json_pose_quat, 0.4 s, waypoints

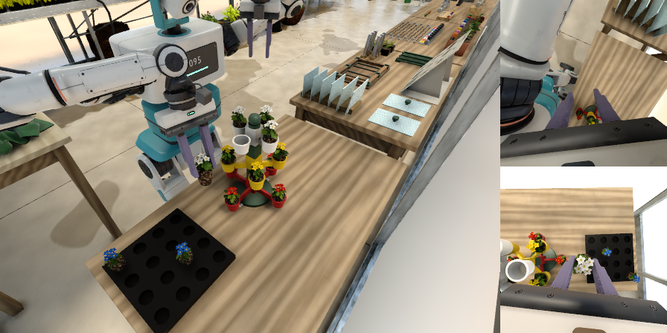R 402 -222 304, 24 -5 -97, -19 -98 0, 42. L 200 260 409, 0 0 -100, 86 51 0, 50. Base. Camera 787 -501 749, -46 56 -69, 77 64 0
{"right": {"position": [0.402, -0.222, 0.304], "rotation": [0.012, 0.988, -0.092, 0.122], "gripper": 0.042}, "left": {"position": [0.200, 0.260, 0.409], "rotation": [0.001, -0.493, -0.870, -0.001], "gripper": 0.050}, "base": [0.000, 0.000, 0.000]}

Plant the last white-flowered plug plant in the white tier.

{"right": {"position": [0.396, -0.138, 0.353], "rotation": [-0.020, 0.980, 0.157, 0.123], "gripper": 0.040}, "left": {"position": [0.200, 0.260, 0.408], "rotation": [0.001, -0.493, -0.870, 0.000]}}
